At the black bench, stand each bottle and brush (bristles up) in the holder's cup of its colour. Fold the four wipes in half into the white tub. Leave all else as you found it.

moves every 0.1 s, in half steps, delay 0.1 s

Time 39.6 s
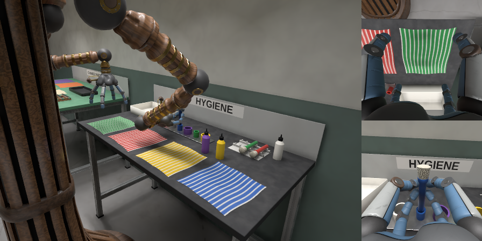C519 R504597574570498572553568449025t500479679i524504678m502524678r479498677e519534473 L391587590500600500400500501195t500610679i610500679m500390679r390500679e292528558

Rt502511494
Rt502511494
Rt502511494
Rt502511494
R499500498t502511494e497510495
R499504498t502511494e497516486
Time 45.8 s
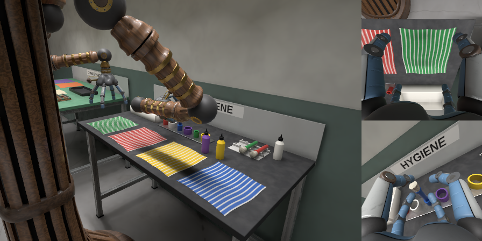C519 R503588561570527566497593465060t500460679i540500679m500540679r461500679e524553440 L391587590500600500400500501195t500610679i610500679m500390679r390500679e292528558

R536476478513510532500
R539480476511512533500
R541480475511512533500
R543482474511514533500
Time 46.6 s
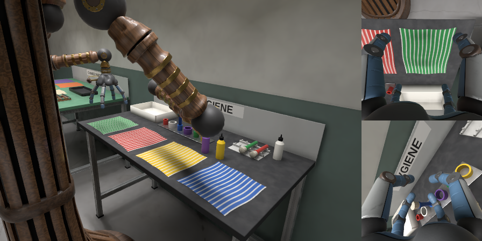C519 R521581551563550560446583486060t500460679i540500679m500540679r461500679e526557419 L391587590500600500400500501195t500610679i610500679m500390679r390500679e292528558

R551488469510518531500
R551490469509518529500
R553490468507520528500e484514475
R555494467505522529500e482516480
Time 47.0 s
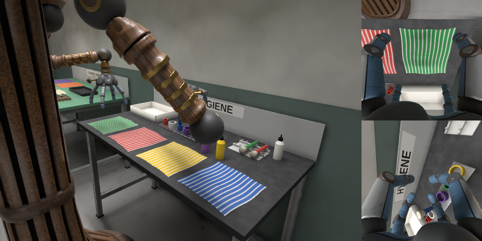C519 R532579545557561555427569500060t500460679i540500679m500540679r461500679e524559410 L391587590500600500400500501195t500610679i610500679m500390679r390500679e292528558

R555494467508522530500e487512484
R555494467507522528500e490510487
R550496470506522527500e492506493
R532498480504514516500e496502497
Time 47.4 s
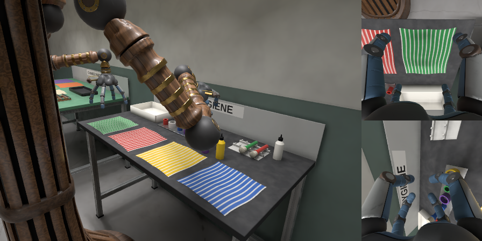C519 R544579538551570549415550517060t500460679i540500679m500540679r461500679e521562406 L391587590500600500400500501195t500610679i610500679m500390679r390500679e292528558

Re498500501
hold
hold
R523500485501510511500
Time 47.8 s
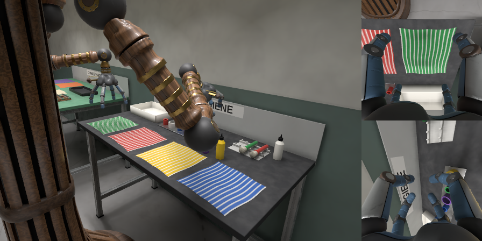C519 R547579537550572548414546521060t500460679i540500679m500540679r461500679e520563405 L391587590500600500400500501195t500610679i610500679m500390679r390500679e292528558

R548500471504522523500
R557500466504526528500
R555502467503526526500
R554502470503526526500
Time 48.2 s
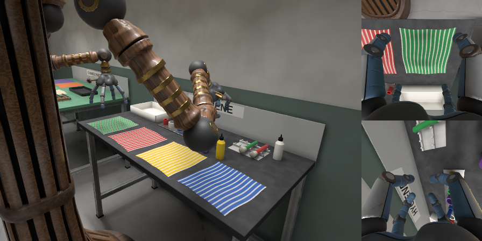C519 R555579532545578543412533533060t500460679i540500679m500540679r461500679e519563405 L391587590500600500400500501195t500610679i610500679m500390679r390500679e292528558

R551504469502528524500
R551506469502528524500
R550506470501528522500
R548508471501530522500
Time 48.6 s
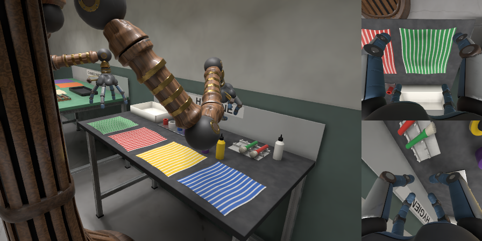C519 R568581525537586535417513554060t500460679i540500679m500540679r461500679e521562406 L391587590500600500400500501195t500610679i610500679m500390679r390500679e292528558

R547510474500530521500
R547510474498530522500
R543512474498530522500
R541514475497530520500
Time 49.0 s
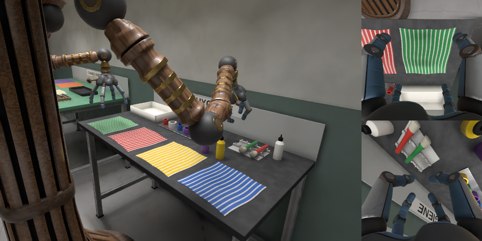C519 R578584519529592527430501572060t500460679i540500679m500540679r461500679e523560410 L391587590500600500400500501195t500610679i610500679m500390679r390500679e292528558

R537516477496530518500
R536516478496532518500
R533518482496532518500
R530520481494532517500
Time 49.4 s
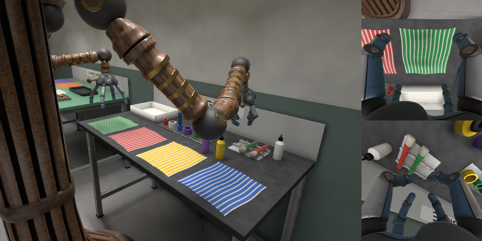C519 R586588514520596519450493586060t500460679i540500679m500540679r461500679e527557413 L391587590500600500400500501195t500610679i610500679m500390679r390500679e292528558

R527522483493532516500
R524524486493532516500
R521530488493532516500
R517534490493534513500
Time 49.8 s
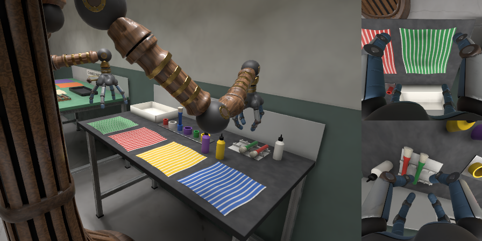C519 R591593512512599511470493595060t500460679i540500679m500540679r461500679e530553419 L391587590500600500400500501195t500610679i610500679m500390679r390500679e292528558

R513536490491534512500
R510544492491532512500
R510550492492528511500
R504552495494516506500
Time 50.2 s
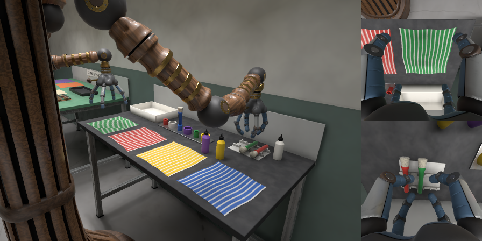C519 R594603510501600502499498600060t500460679i540500679m500540679r461500679e531551425 L391587590500600500400500501195t500610679i610500679m500390679r390500679e292528558

R501544497498506501500
R501526497e500502500
R500508496e503498498
hold
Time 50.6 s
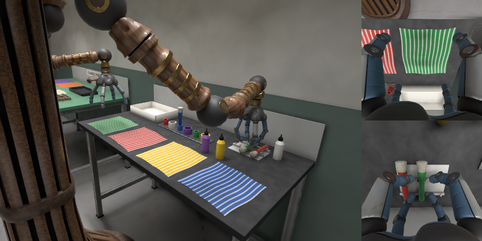C519 R594611509500600500504500600060t500460679i540500679m500540679r461500679e530551428 L391587590500600500400500501195t500610679i610500679m500390679r390500679e292528558

R499498498
hold
R499502498 L501498497
R501508497
R501514497
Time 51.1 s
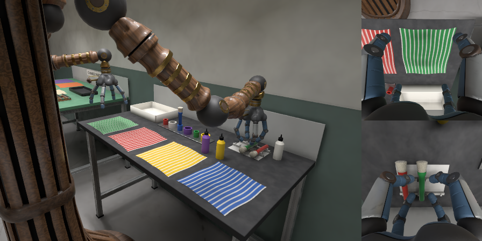C519 R594611509500600500504500600060t500460679i540500679m500540679r461500679e530551427 L391587590500600500400500501195t500610679i610500679m500390679r390500679e292528558

R498518497
R498522497
R499526498
R499524498
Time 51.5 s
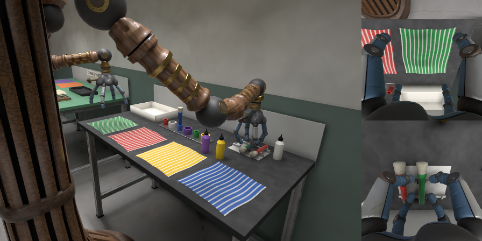C519 R594616509500600500504500600060t500460679i540500679m500540679r461500679e530552428 L391587590500600500400500501195t500610679i610500679m500390679r390500679e292528558

R498520497
R501514497
R501508497
R499502498
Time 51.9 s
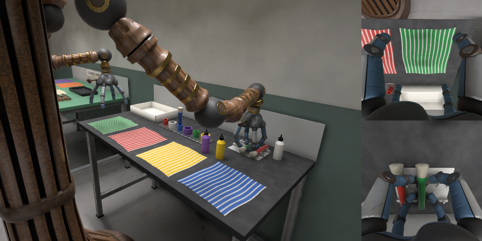C519 R594620509500600500504500600060t500460679i540500679m500540679r461500679e529552428 L391587590500600500400500501195t500610679i610500679m500390679r390500679e292528558

hold
hold
hold
Rt500505500i496500500m500494500r506500500
hold
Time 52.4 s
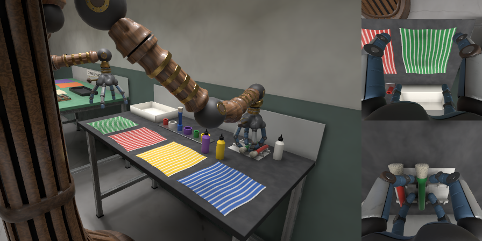C519 R594621509500600500504500600060t500460679i539500679m500540679r461500679e529553428 L391587590500600500400500501195t500610679i610500679m500390679r390500679e292528558

Rt500505500i496500500m500494500r506500499
Rt500505500i495500500m500494500r506500500
Rt500505500m500494500r506500500
Rt500505500i495500500m500494500r505500500
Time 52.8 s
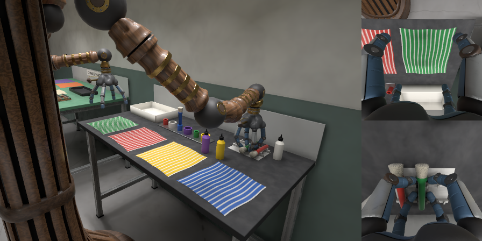C519 R594621509500600500504500600045t500468679i534500679m500532679r468500679e529553428 L391587590500600500400500501195t500610679i610500679m500390679r390500679e292528558

Rt500505500i495500500m500494500r506500500
Rt500505500i495500500m500494500r506500500
Rt500505500i495500500m500499499r506500500
Rt500503500i495500500r501501499
